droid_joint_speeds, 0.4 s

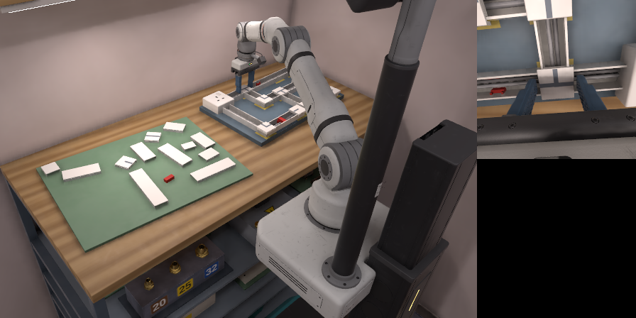R joints 23 62 49 0 69 -27, 732 -284 934, 0 0 -100, -6 100 0, 56. Torso joints 533. Base. Camera -367 762 1744, 58 -54 -61, -66 -75 4

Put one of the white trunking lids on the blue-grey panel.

[-0.08, -0.19, 0.20, 0.00, -0.01, 0.09, 0.49, 0.000, 0.000, 0.000, 0.000]
